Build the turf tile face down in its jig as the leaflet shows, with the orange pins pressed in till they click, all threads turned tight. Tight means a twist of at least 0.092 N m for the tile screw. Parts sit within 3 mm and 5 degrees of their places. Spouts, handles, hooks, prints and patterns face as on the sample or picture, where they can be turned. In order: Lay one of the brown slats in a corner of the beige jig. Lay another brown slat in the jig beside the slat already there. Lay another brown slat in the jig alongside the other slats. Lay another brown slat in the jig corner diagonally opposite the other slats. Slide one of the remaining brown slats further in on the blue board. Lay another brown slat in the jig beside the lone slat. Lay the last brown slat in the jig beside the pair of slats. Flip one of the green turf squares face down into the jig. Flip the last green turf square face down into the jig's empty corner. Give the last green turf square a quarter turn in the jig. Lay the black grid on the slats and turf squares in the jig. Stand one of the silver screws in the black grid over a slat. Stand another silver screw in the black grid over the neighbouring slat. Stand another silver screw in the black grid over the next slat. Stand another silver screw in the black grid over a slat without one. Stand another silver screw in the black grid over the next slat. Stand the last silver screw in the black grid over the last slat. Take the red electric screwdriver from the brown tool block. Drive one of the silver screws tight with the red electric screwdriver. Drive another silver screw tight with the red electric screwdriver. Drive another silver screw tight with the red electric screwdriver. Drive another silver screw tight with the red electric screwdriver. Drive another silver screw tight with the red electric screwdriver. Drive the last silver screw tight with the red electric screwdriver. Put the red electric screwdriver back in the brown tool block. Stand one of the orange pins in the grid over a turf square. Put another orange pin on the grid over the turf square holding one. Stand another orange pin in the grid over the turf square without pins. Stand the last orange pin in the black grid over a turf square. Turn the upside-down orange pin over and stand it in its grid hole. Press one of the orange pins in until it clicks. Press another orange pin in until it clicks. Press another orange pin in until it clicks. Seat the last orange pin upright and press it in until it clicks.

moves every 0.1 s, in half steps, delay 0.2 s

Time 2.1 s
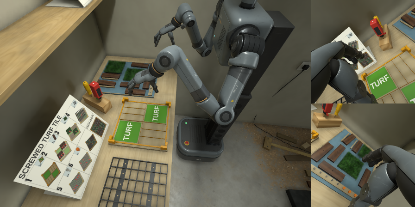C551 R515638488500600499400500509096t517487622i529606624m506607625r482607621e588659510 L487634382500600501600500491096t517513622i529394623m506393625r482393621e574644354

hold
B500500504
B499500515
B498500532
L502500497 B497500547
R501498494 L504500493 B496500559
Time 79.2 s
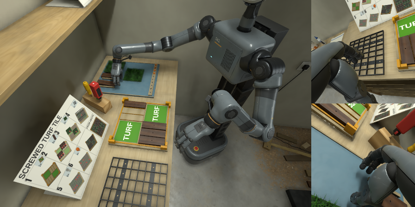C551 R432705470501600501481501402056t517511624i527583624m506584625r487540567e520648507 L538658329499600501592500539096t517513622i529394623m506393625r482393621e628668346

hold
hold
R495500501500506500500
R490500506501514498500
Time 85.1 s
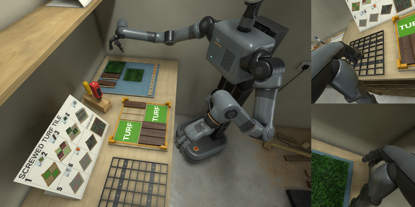C551 R420680538509600496412510547096t517488622i529606623m506607625r487540567e525646525 L538658330499600501592500539096t517513622i529394623m506393625r482393621e628668346

R475470504
R468464503
R475468504
R485476503500498500500
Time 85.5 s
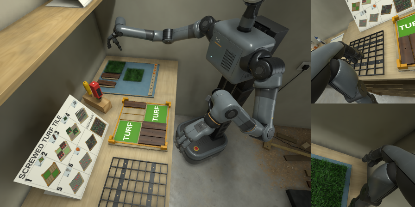C551 R416676539509599496412510547096t517488622i529606623m506607625r487540567e522642523 L538658330499600501592500539096t517513622i529394623m506393625r482393621e628668346

R494488503
hold
R500500500
hold
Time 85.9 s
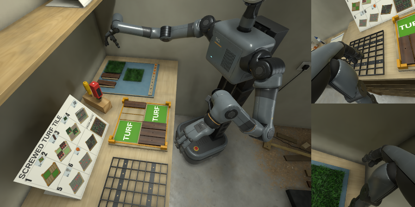C551 R413672539510599497412510546096t517488622i529606623m506607625r487540567e518636520 L538658329499600501592500539096t517513622i529394623m506393625r482393621e628668346

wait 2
B500500504
B500500517
B499500536
R500498493 L503500495 B499500553
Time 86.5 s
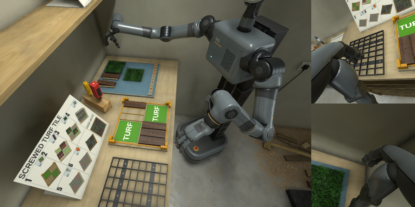C551 R412672539509599497412510546096t517488622i529606623m506607625r487540567e518636520 L538658329499600501592500539096t517513622i529394623m506393625r482393621e629668346

B499500563
R501496491 L505502496 B499500565
B498500561
R500502504 B498500551
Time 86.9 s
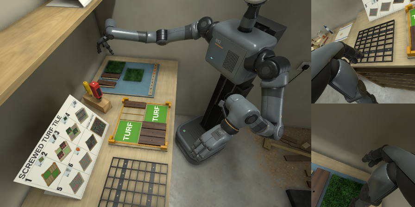C551 R403672509510599498406510533096t517488622i529606623m506607625r487540567e509636505 L556658319499600501586500551096t517513622i529394623m506393625r482393621e643668348

B499500535
R500500507 L498498503 B500500517
hold
R499502506 L495500501
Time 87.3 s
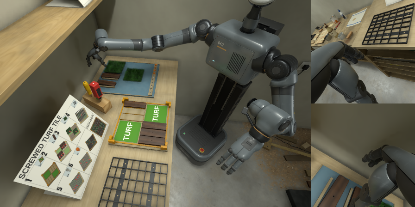C551 R397671474510599500402510518096t517488622i529606623m506607625r487540567e503636487 L578658311499600501577500564096t517513622i529394623m506393625r482393621e660668354

hold
hold
R501498498
hold
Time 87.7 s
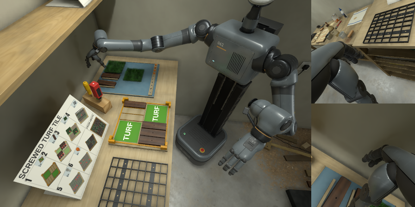C551 R396672474510599500402510518096t517488622i529606623m506607625r487540567e503636487 L578658311499600500577500564096t517513622i529394623m506393625r482393621e660668353

hold
hold
hold
hold
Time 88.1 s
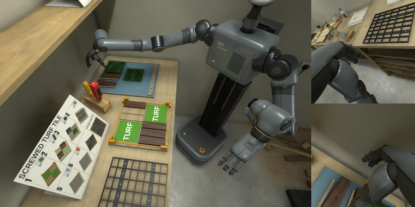C551 R397672474510599500402510518096t517488622i529606623m506607625r487540567e503636487 L578658311499600501577500564096t517513622i529394623m506393625r482393621e660668353

R500506500e500506500 L500506500e500506500
R500520500e500522500 L500520500e500522500
R500538500e500538500 L500538500e500538500
R500548500e500546500 L500548500e501546503
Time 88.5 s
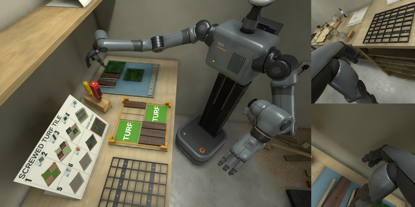C551 R397673474510600500402510518096t517488622i529606623m506607625r487540567e503637487 L578659311499600500577500564096t517513622i529394623m506393625r482393621e660669353

R500552500e502546501 L500552500e502546504
R500548500e500544500 L500548500e502544504
R502536501e500540500 L500536500e498540496
R500518500e498528499 L500518500e495528493
